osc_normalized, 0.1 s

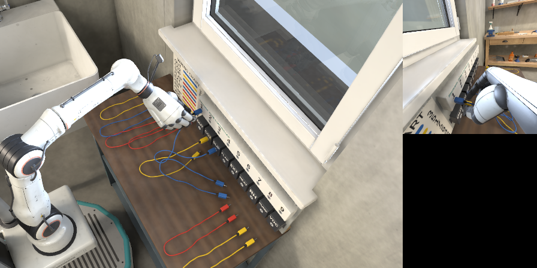R 691 12 190, 64 -3 -77, -4 -100 0, 7, tips 21 46 176, 22 87 178, 9 61 105, -14 57 94, -30 56 85. Base. Camera 226 -631 1248, 35 43 -83, 83 -56 7

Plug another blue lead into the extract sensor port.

[-0.048, -0.031, 0.048, -0.006, -0.003, -0.007, 0.81, 0.000, -0.008, 0.000, -0.001, 0.008, 0.000, 0.000, 0.000, 0.000, 0.000, 0.000, 0.000, 0.000, 0.000, 0.000, 0.000, 0.000, 0.000]
